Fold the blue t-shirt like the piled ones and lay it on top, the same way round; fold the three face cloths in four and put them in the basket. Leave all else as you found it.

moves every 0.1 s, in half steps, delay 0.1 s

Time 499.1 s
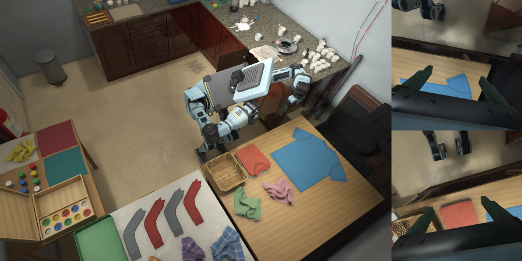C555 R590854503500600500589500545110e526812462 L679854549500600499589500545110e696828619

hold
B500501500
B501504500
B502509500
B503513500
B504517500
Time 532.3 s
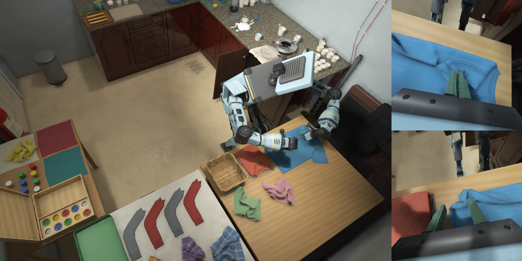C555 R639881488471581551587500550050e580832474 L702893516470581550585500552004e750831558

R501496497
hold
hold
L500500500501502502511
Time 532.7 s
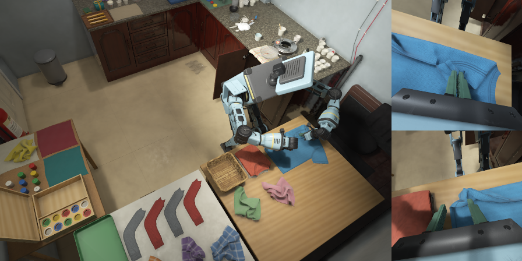C555 R639880488471582550587500550050e579831474 L702893516470581550585500552004e750831558

L500500500503502501526
L501500497
L501500497500500500517
L503500497
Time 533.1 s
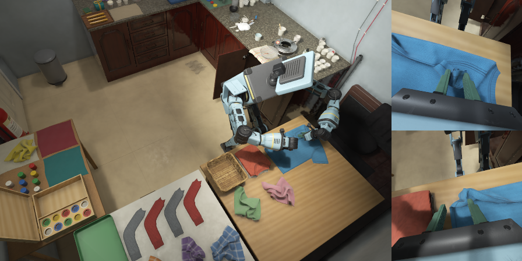C555 R639880488471582550587500550050e579831474 L703893516469580551586500552037e749831557

L504498494
L508494486497500497500
L512488481492500496500
L520474473489500493500
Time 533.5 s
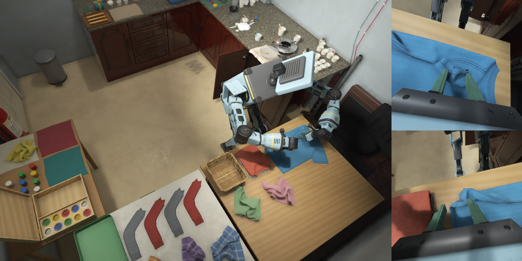C555 R639880488471582550587500550050e579831474 L704892514470582549586500552040e749831557

L526464467486500492500e496466501
L528458466486500492500
L526456471486500490500
L522456477481500490500
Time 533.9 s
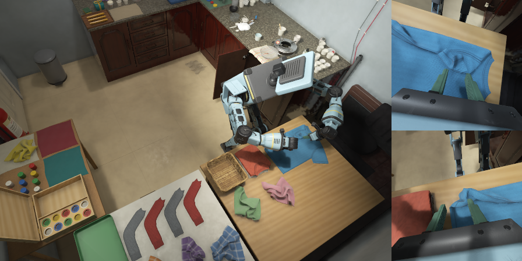C555 R639880488471582550587500550050e579831474 L709884507475588541586500552040e748825557

L519456482479500489500
L517458488481500488500
L514460491483500489500
L511468494486500492500
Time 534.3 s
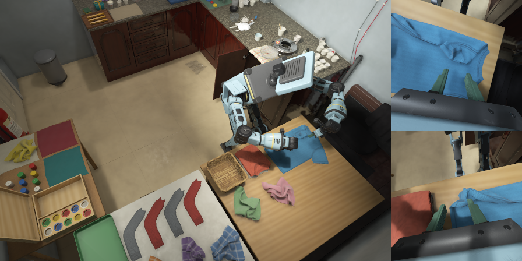C555 R639880488471582550587500550050e579831474 L713875504483594528585500552040e749818560

L508478497492500495500
L504488499
hold
hold
